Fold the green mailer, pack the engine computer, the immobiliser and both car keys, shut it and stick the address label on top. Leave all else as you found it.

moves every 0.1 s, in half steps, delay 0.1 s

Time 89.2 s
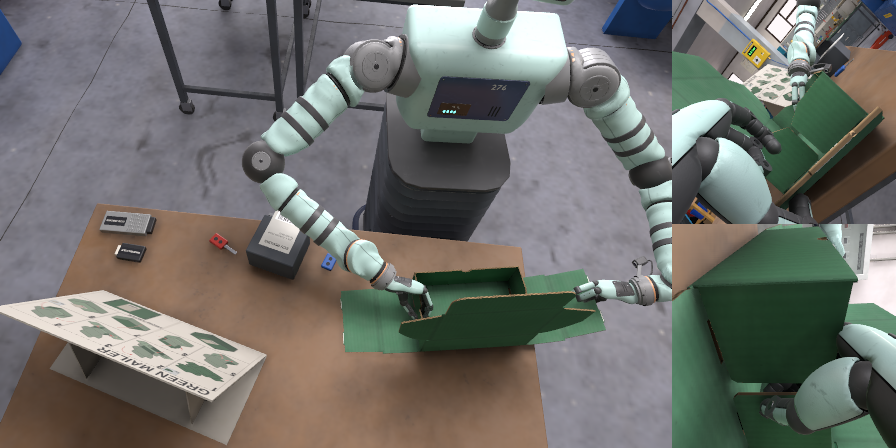C559 R554745334529571435594466505000t513533604i517544604m504546605e466691400 L642735342448585497585552505025t513487590i513435592m505463562e696706413

L433442497501500486500
L421444496500500487500
L410454497499500489500
L403466497500500490500
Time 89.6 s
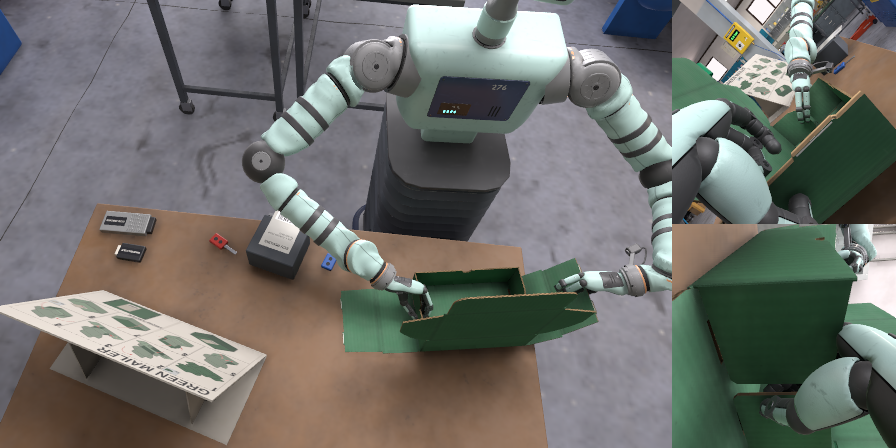C559 R555745334529571435594466505000t513533604i517544604m504546605e467691400 L629723341459591498591541505026t513487590i513435592m505463562e696701406

L400482497501500493500t500499500
L403498497501500493500
L410518497499500494500m500501500
L420532497498500496500
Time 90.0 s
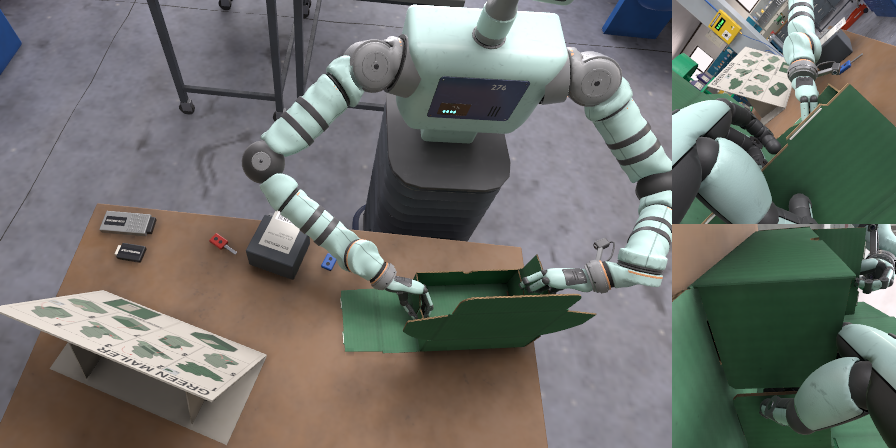C559 R554745334529571435594466505000t513533604i517544604m504547605e467691400 L608719340466594499594534506027t513488591i513435592m505462563e688700395

L434550499500500497500m500504498
L450560498501500498500t500494499
L470552499t500496499m500503498
L483544502
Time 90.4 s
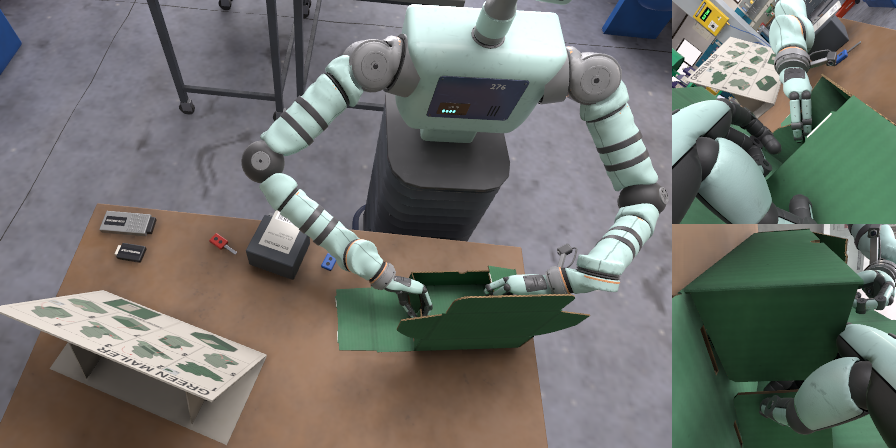C559 R554745334529570435594466505000t513533604i517545604m504546605e466691400 L593728339470595499595530505026t513487590i513435592m505463562e679704389

L493538502t501498500m500500501
L502532501t501499500
L503520502m500499500
hold
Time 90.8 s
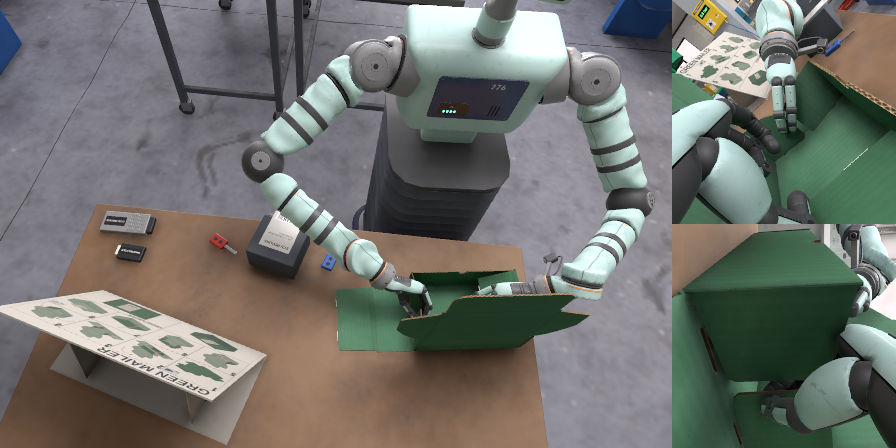C559 R554745334529570435594466505000t513533604i517545604m504546605e466691400 L591736339469595498595531505023t513485590i513435592m505464563e675709391

Lt501501501
Lt501502501
hold
R494502501 Lt501503500
